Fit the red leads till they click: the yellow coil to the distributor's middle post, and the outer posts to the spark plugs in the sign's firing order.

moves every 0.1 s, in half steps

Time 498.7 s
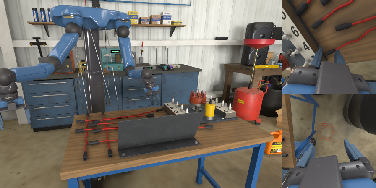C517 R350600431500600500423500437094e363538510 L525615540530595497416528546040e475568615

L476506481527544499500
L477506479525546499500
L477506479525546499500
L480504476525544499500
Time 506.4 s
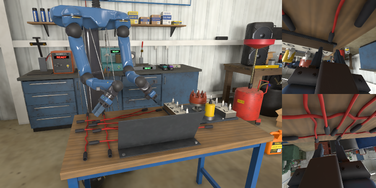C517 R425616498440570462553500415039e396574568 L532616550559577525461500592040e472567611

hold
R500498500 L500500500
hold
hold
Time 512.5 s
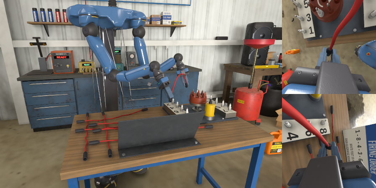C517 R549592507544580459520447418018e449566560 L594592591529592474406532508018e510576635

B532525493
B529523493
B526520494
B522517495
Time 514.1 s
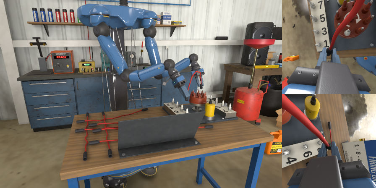C517 R573588506548581467516455412018e473564554 L619591578523590463404527505018e538575625

R580456586534496480500 L567488475464492517500
R588452590537498479500 L571488474462492519500
R588452590539496479500 L570488471462492519500
R588462590539496479500 L564496470462492519500
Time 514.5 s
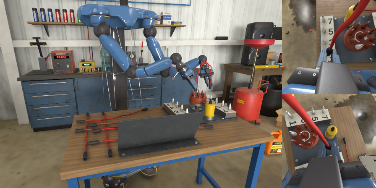C517 R592578525561579491513479403018e483558554 L635589572514578440401512493018e552571625

R585476585537496479500 L555508465462492517500
R576502570532498482500 L542526460469492514500
R564526548525498486500 L528542458477494510500
R548538528515498492500 L515546459486496505500
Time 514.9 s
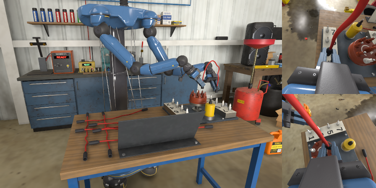C517 R608580539569572508513499401018e490552555 L644596563510565425401500487018e560567624

R532538511 L507538465
R516524502501500498500 L501522482500500500500
L497506495
hold
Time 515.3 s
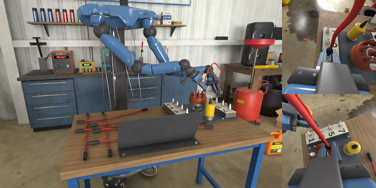C517 R611584540570571509513500401018e493549555 L644600560510564424401500487018e561566623

hold
L498500499
hold
hold
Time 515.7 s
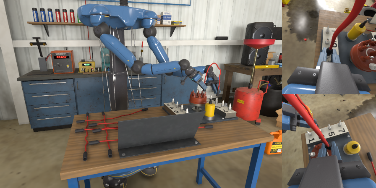C517 R611584540570571509513500401018e493549555 L644600560510564424401500487018e561566623

L498500499
hold
hold
hold
R500502500 L498504499
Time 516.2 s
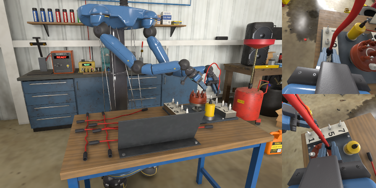C517 R611584540570571509513500401018e493549555 L644600560510564424401500487018e560566623

R501508498501500502500 L498510501
R498516499 L498516501498500499500
R498520499 L498520501
R498526499 L498524499500500500500
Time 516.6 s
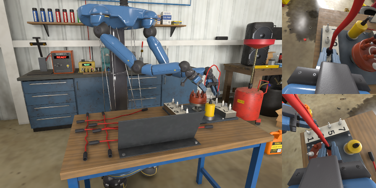C517 R611588540569572510513501401018e493549555 L643604560510564424401500487018e560567623

R500526500 L500526500502500501500
R499526498499500504500 L501526498
R499528498498500506500 L502528499504500501500
R497542495498500508500 L502538499508500502500
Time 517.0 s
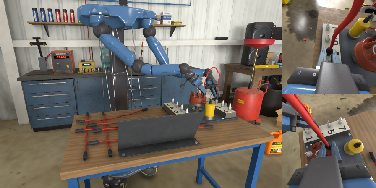C517 R611591540570571509513500401018e494548554 L644607560510564424401500487018e561566623

R498552491499500512500 L502544499510500503500
R498558491500500515500 L504550499510500503500
R499562489 L505554497511500505500
hold
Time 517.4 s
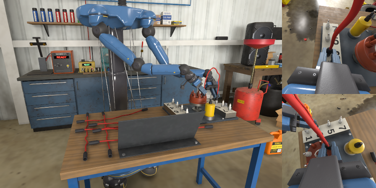C517 R611593540569571510514500401018e496546554 L644608560511564424401501487018e562565622

R497556489498502516500
hold
hold
R498534493500500508500 L502528499507500504500
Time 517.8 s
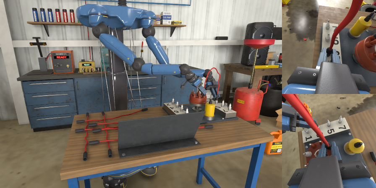C517 R611593540569572509513500401018e496545554 L644608560510564424401501487018e562565622

R497514497501500502500 L500512500503500503500
R498500499 L500500500501500502500
R498492501500500500500 L498492499
R496490499 L498490499500498500500
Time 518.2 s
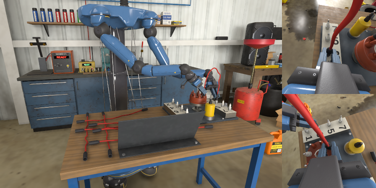C517 R611593540569572510513501401018e493549555 L644608560509564424401499487018e560567623

hold
R496488499
hold
R496490501501502498510 L498490499499500498510
R498492501501502498509 L498492499499500498509
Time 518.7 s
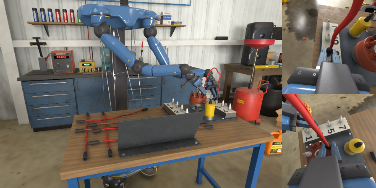C517 R612593540568572509513501401018e493549555 L644608560509565424401499487018e560567623

R499496502 L498496499
R499498502
hold
hold
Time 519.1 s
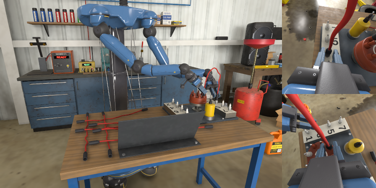C517 R611592540569572509512501401027e493548555 L643607559510564424401500487027e560566623

R498504499 L501502502
R486494498 L499494512
R474480497 L495480526
R460462495 L491462539
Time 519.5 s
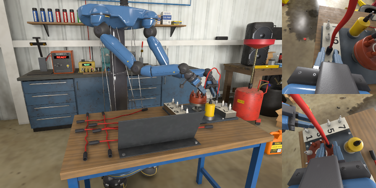C517 R609590540569572509513501401027e491551555 L643606562510564424401500487027e559567624

R448450492498500501500 L487450546502502499500
R431448487495500505500 L479446548507506496500
R416454481491500510500 L468448541512510493500
R399474475487500517500 L452460524518516486500
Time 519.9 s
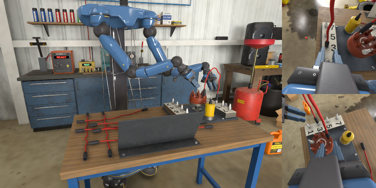C517 R594580537567574506512497401027e482559555 L639594572509568427400504491027e556569627

R384492469484502522500 L438474508524520482500
R377510465481502524500 L425484494526524480500
R376520462481502524513 L416488490527524478513
R376528462481502526500 L409488490527524478500
